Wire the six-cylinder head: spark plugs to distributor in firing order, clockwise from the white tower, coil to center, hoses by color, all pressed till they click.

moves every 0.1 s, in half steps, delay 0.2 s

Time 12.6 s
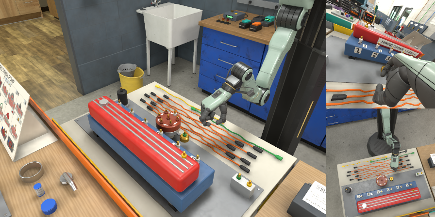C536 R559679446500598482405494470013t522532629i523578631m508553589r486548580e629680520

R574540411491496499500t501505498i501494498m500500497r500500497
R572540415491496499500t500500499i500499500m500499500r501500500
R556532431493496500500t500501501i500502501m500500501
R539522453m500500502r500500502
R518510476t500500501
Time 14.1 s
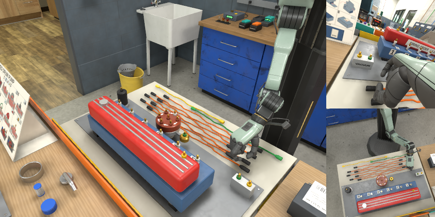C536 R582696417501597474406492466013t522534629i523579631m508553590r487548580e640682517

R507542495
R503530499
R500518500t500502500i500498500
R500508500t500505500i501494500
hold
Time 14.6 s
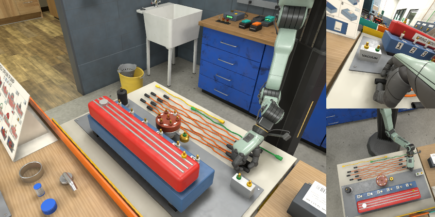C536 R584706416501597474406492466012t522534629i523579631m508553590r487548580e641683520

R500500500500498500500i501494500
Ri501494500
Rt500499499i500497498r500500499
Rt501503497i501495496m500500497r500500497
Rt501508495i501493495m500500496r500500496
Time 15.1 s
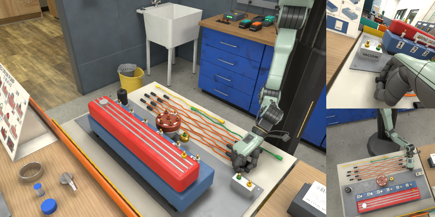C536 R584707416502597474406492465005t522538629i524572631m508553590r487549580e641683520

R500498500
R500486500500498500500t501509496i501492497m500500496r500500496
R503476499500494500500t501509497m500500496
R509478501503478499500m500500496r500500497
R516486500506462497500t501510497i502491497m500500496r500501497
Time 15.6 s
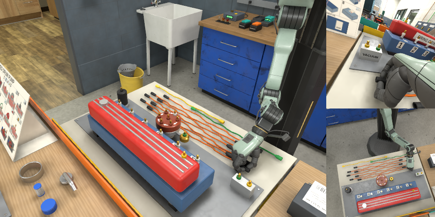C536 R584704416502597474407492464003t523539627i524570629m508553584r487549574e641682519

R519494499506456497500m500500496r500501497
R520500498506454497500
R519506499506456494500i501490496m500500497r500501497
R515512497505462496500
R510516499504478498500m500501498r500501497
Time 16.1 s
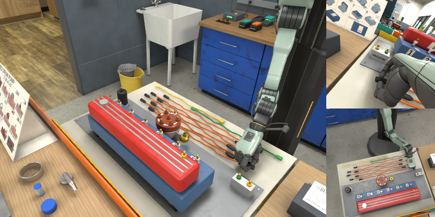C536 R590703416514598483429498430002t523540628i525570631m508553578r487550570e638682519

R504518500499492497500t500507496i501493496r500501499
R499514502495500493500t500503499i501498499m500500501r500500501
R499510502491500488500t500499500i501500500
R499508502489500487500i500501500
R499508502489500487500t500499500i500501500
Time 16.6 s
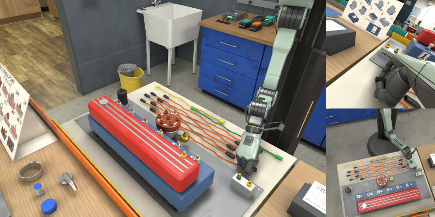C536 R591707415521596483436500423004t523539629i525570631m508553577r487551569e637682521

R499506502493502492500t500499500
R500504500t500498500i500502500
hold
R500504500500500500500i499502500
hold
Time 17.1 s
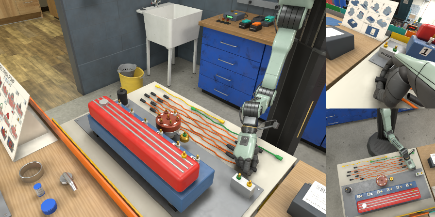C536 R591707415526594478436500423006t523537628i525572631m508553578r487551569e637683523

Rt499499501i499501500m500499503r500499503
R500502500t499503501i500496500m500499512r500498510
R500500500t499504500
Rt499504500i501495500
R500502500t500505498i501494497m500501501
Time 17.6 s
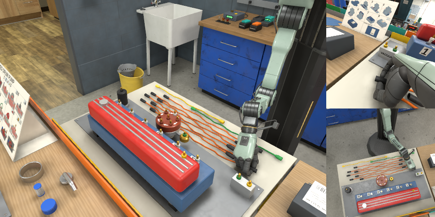C536 R591707415526594478436500423005t523538628i524572631m508551585r487549576e636683523

R500504500t502517491i504483489m500500497r500500497
Rt504528483i506475481m500500496
Rt503526485m500500496r500500496
Ri505477484m500500496r500500497
Rt502521490i504480488m500500496r500500497
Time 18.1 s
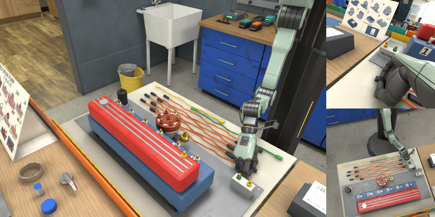C536 R591707415526594478436500423001t523541627i524569629m508552586r487548576e637683523

R500488500t502516492i504483491m500500496r500500497
R500470500t501512494i502487493m500500496r500501497
R496442500499498502500t502511495i503488493m500500496r500501497
R492418502501496505500m500500496r500501497
R473414507502488520500t502515493i503485491r500501497
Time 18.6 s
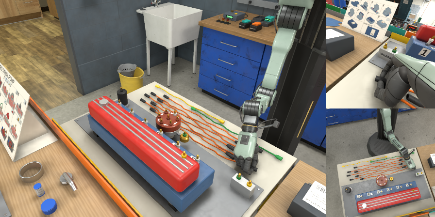C536 R591701415526594478436499423001t523540627i524570630m508552579r487549571e635682521

R447430516503476539500t502518491i502482489m500501498
R431444520505470551500t503521489i503479487m500502499r500501498
R426448520505468556500t502518491i503482489m500502499r500502498
R429448519506470554500t502515493i502485491m500501499
R431450520508470555500t503518491i503482489
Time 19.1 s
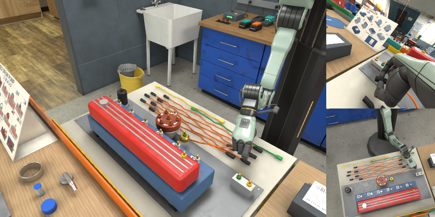C536 R578684419499598483454484413002t523541627i525569630m508554576r487551568e629679516

R429450519507472557500t503517491i502483489
R429450519507472557500t503518491i502482489
R429448519509472556500t503521489i504480487
R430450517511474557500t503524487i505477485
R433450517510476559500t503521489i505480487
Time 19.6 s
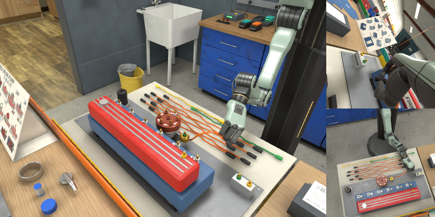C536 R554667425449584482496477403002t523541627i524569630m508554575r487552567e624678516

R432450518510476559500t503524487i505478485
R431450516510478559500t502520490i504481488m500500499
R429452515510480559500t502516493i503484491r500501499
R425466498510484547500t502516492i503484490
R418488474506490529500t502519490i503481488r499500500
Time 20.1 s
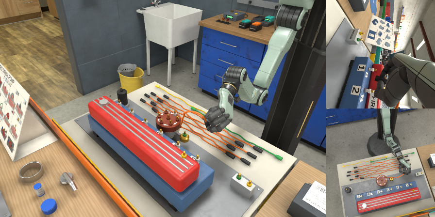C536 R535654429419552475524491403002t523541627i525569630m508554575r487552567e620677518

R417504455502496513500t503522488i501478485m500500501r500499501
R425514450500498504500t503525485i502476482
R444516461t504527483i505474480
R466516476
R486510488t504529483i506472480
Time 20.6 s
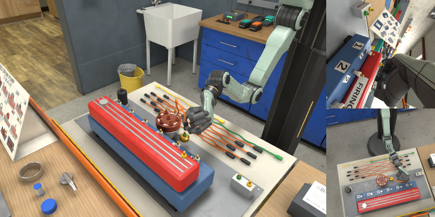C536 R512652419412537471531500405001t523541627i525569630m508554575r486552567e609669512

R498504496
Rt504527485i506473482
Rt503523488i505476485m500500499r500501499
Rt502520490i504479487m500501497r500501498
R501508498496500502500t502516493i504482490
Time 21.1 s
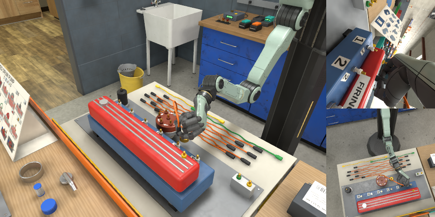C536 R510653418412537471531500405001t524542627i524569630m508554575r486552567e608668511

R500518500493500505500t501513495i502485492m500500499
R500530500492500507500t502515494i503484491m500499502r500500501
R499534502492502507500t501514494i503485492
R499532502494504503500
R500522500497510501500t501516492i503484490m500500501r500499501
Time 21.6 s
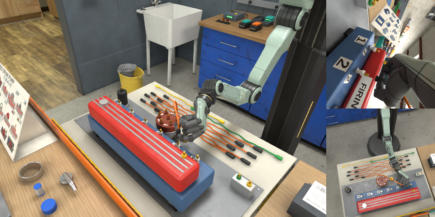C536 R510658418410532469531496405002t524540628i524569631m508554574r487552566e611672514

R501516498500502500500t502519490i504481488
R502512501499486502500t501516493i502483490
R498512503t502515493
R497512501496506502500t503518491i502481488
R497512501496514502500t504521489i503478485
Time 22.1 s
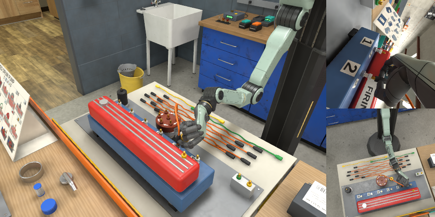C536 R510663418410530467533493406002t523541628i527569631m508554575r487552567e612673516

Rt505524487i504475483
Rt505527484i506474481
Rt506530482i507472479
hold
hold
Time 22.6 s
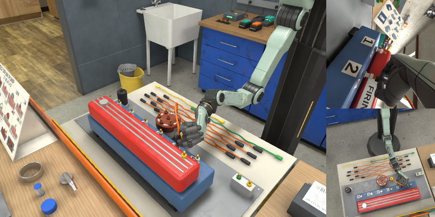C536 R510663418408528471528492404001t522541628i524569630m508554575r487552567e614674516

R498514499496496500500t506529482
R498522499487488502500
R497526501487494502500
R497524498492510502500
R498526496496520502500
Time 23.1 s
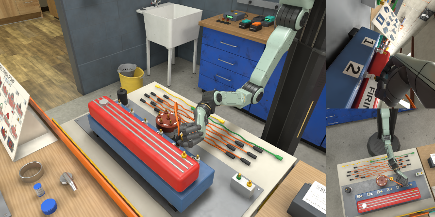C536 R510664418409524466532485406001t522542627i524569630m508554575r487552567e615675518

R498528496499520502500
R498528496500504500500
R497528498501486498500t506529482
R497528498501478498500
R495528497503476499500
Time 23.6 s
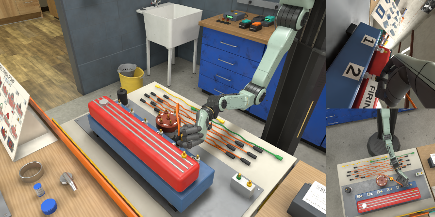C536 R510665418407522471526483405001t520542627i524570630m508554575r487552567e617675518

R495528497502476501500
R495524497500480500500
R498520496501496498500
R498520496503510499500
R499520495502518501500
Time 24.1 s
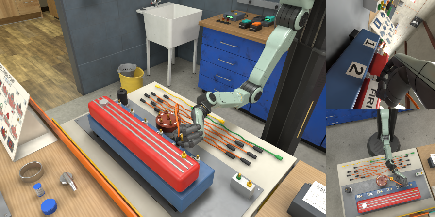C536 R510666418412522457539482410001t520542627i524570630m508554575r487552567e614675520

R498520496502522501500
R498520496503522499500
R498522496503522499500
R498520496502516501500
R497520498502500501500
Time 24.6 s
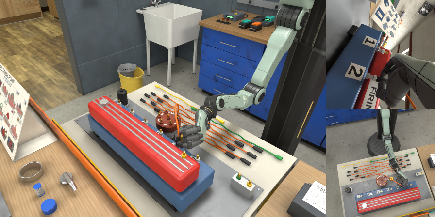C536 R510666418406522474522482404001t519542627i524570630m508554575r487552567e618676518

R497522498503486499500
R497520498503480499500
R497522498503480499500
R497522498502478501500
R497520498502478501500
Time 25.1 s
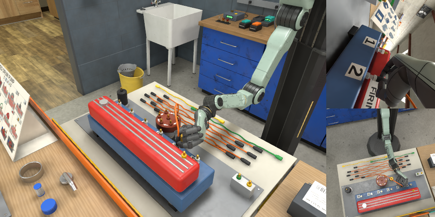C536 R510666418409522465531482407001t520542627i524570630m508554575r487552567e616675519

R498518496505492499500
R499514495509510496500
R500512496509520496500
R500506496506514497500
R501500498506506497500
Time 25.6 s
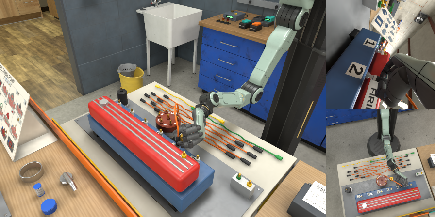C536 R510666418409525467530486406001t520542628i524569630m508554575r487552567e615675518

R501498498
Rt505528482i506472480
hold
Rt505525484i506475483
Rt504523486i505477485
Rt502510495i502489495
Rt500501500i501500500
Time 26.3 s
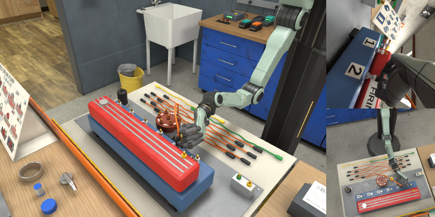C536 R510666418409527469529487405001t521541628i524569630m508554575r487552567e615675518

Rt500500499
Rt500500499i500501500
Rt500500499
Rt500499499i499502499
Rt500495500i498507499m500499503r500499502
Rt501495500i498508499m500498508r500499506
Rt501496501i499505500m500498509r500499506
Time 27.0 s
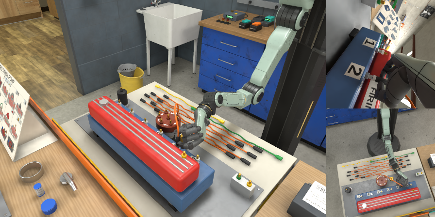C536 R510666418409527469529487405007t521537628i524573630m508554576r487551567e615675517

Rt501500501i500501501m500499509r500499506
R507492504t500502501m500500507r500499506
R518482508t500502500i500499500r500499506
R543466525r500499504
R568456546r500499502
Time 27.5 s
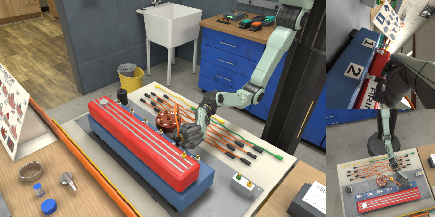C536 R513663419409527469529487405010t522535629i523578631m508552589r487549578e616675518

R567454573500504496500
R551464596501510487500
R519482615502518476500
R485500623505526468500
R462512626503530463500
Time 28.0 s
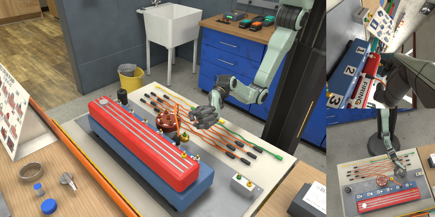C536 R526655444411539477518485403010t522536628i523577630m508552589r487548579e626681528

R458520626502534460500
R453526625500538461500
R448530622500540461500
R444536618499542462500
R440544613497544461500
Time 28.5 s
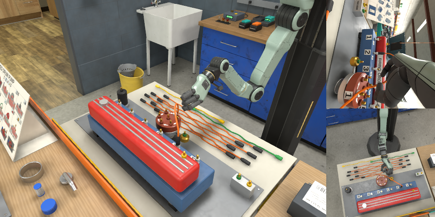C536 R516662475425566501485485402010t522536628i523577630m508552589r487548579e619680533

R433552609496544463500
R430558605495546465500
R428562602494548466500
R426566596493550468500
R435558580494544474500
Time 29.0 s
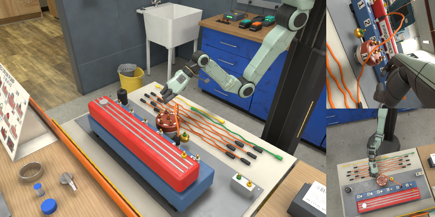C536 R499677506458588521442492419010t522536628i523577630m508552589r487548579e607675538

R453544558497532482500
R471524534499518490500
R489510515
hold
hold
